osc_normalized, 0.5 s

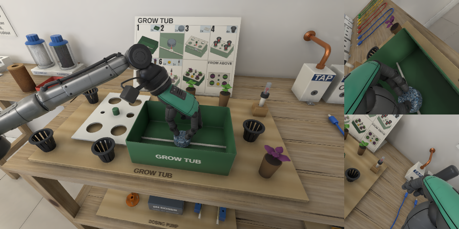R 397 -329 292, 0 0 -100, 100 0 0, 96, tips 15 -12 123, 21 106 124, 4 106 125, -13 107 122, -28 104 102. L 497 18 61, 1 0 -100, 11 99 0, 14, tips 15 -32 124, 24 -61 125, 6 -61 125, -10 -40 66, -21 -39 60. Base. Head 6 29. Camera 172 9 390, 77 9 -63, 10 -100 -2

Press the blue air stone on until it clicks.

[0.000, 0.000, 0.000, 0.000, 0.000, 0.000, -1.00, 0.000, 0.000, 0.000, 0.000, 0.000, 0.000, 0.000, 0.000, 0.000, 0.000, 0.000, 0.000, 0.000, 0.000, 0.000, 0.001, -0.001, 0.006, 0.000, 0.000, 0.000, 0.64, -0.002, 0.011, 0.001, -0.001, -0.016, 0.004, 0.000, -0.016, -0.004, 0.000, 0.000, 0.000, 0.000, 0.000, 0.000, 0.000, 0.000, 0.000, 0.000, 0.000]
